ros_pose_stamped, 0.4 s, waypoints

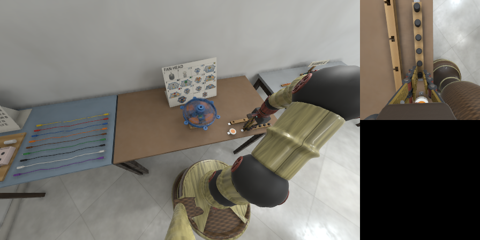R 358 -358 40, 0 0 -100, -100 -6 0, 15. Base. Camera 42 177 792, 51 -8 -86, -15 -99 0
pose: {position: {x: 0.3583, y: -0.3582, z: 0.0398}, orientation: {x: -0.726, y: 0.687, z: -0.002, w: 0.001}}
gripper: {position: 0.0146}
base: {forward: 0.0000, left: 0.0000, turn_left: 0.000}

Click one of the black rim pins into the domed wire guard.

pose: {position: {x: 0.3761, y: -0.3385, z: 0.0835}, orientation: {x: -0.729, y: 0.684, z: -0.002, w: 0.001}}
gripper: {position: 0.0002}
